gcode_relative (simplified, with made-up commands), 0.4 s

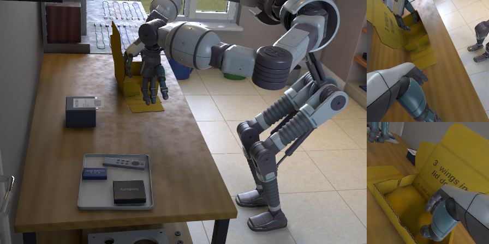R 734 -123 810, 0 -1 -100, 91 41 -1, 43, tips 21 26 153, 30 89 155, 6 90 155. L 709 302 886, -15 53 -84, -22 81 55, 105, tips 25 3 154, 30 -123 154, 6 -121 155. Base. Camera 1028 1817 1633, -24 -85 -48, -97 22 9

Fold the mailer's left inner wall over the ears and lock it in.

T1 G91 G1 X0.0 Y0.0 Z0.0 A0.0 B0.0 C0.0 S42.8
T2 G91 G1 X0.0 Y0.0 Z0.0 A0.0 B0.0 C0.0 S43.3
T2 M100 (thumb) 36.3 -118.3 -63.4
T2 M100 (index) 7.5 -45.7 -32.1
T2 M100 (middle) -0.1 -56.9 -21.4
